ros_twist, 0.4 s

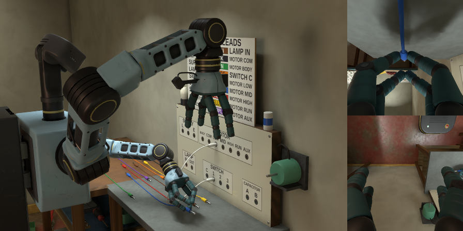R 320 -420 443, 0 0 -100, 0 100 0, 112, tips 19 -66 131, 19 66 131, -19 66 131, -19 -66 131. L 487 -13 65, 4 -77 -64, 100 5 0, 8, tips 19 10 132, 19 -14 131, -19 -6 130, -19 7 130. Base. Camera -236 -1310 691, 45 87 -20, 88 -47 -3

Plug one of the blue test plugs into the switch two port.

right_twist: {linear: {x: 0.000, y: 0.000, z: 0.000}, angular: {x: 0.00, y: 0.00, z: 0.00}}
right_gripper: {position: 0.112}
right_thumb: {thumb_x: 0.000, thumb_y: 0.000, thumb_z: 0.000}
right_index: {index_x: 0.000, index_y: 0.000, index_z: 0.000}
right_middle: {middle_x: 0.000, middle_y: 0.000, middle_z: 0.000}
right_ring: {ring_x: 0.000, ring_y: 0.000, ring_z: 0.000}
left_twist: {linear: {x: 0.074, y: 0.072, z: 0.080}, angular: {x: 0.01, y: 0.00, z: 0.94}}
left_gripper: {position: 0.000}
left_thumb: {thumb_x: 0.000, thumb_y: 0.000, thumb_z: 0.000}
left_index: {index_x: 0.000, index_y: 0.000, index_z: 0.000}
left_middle: {middle_x: 0.000, middle_y: 0.000, middle_z: 0.000}
left_ring: {ring_x: 0.000, ring_y: 0.000, ring_z: 0.000}
cmd_vel: {linear: {x: 0.000, y: 0.000}, angular: {z: 0.000}}
